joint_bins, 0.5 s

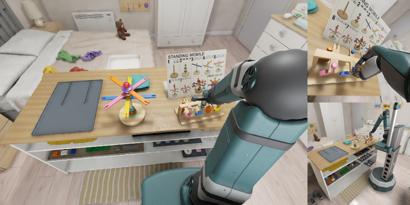R joints 22 9 135 -3 0, 480 -158 918, 2 -1 -100, 92 -38 3, 4, tips 15 31 124, 16 57 125, 6 44 68. Torso joints 577. Base. Head -5 50. Camera 17 165 1525, 64 -6 -77, -10 -100 0

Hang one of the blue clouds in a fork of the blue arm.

144 84 139 160 128 0 128 128 128 128 128 128 128 128 128 128 128 128 128 128 128
